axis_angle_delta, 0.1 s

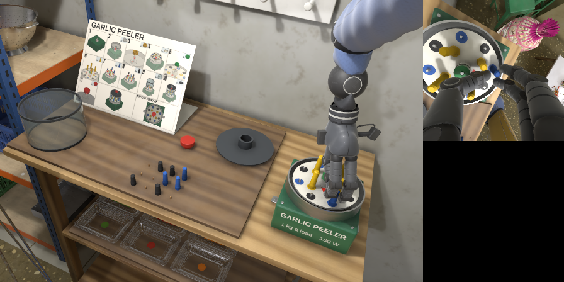R 751 -518 163, -9 -24 -97, -71 -67 24, 10, tips 0 -16 175, 15 23 179, -15 10 175. Camera 114 -702 752, 57 53 -63, 72 -69 7

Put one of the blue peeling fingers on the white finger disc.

position: -0.1 0.3 1.6; rotation: -0.02 -0.08 -1.00 5.0; gripper: 2.0; thumb: 0.0 -0.5 0.1; index: 0.0 -0.1 -0.1; middle: 0.0 1.1 0.3
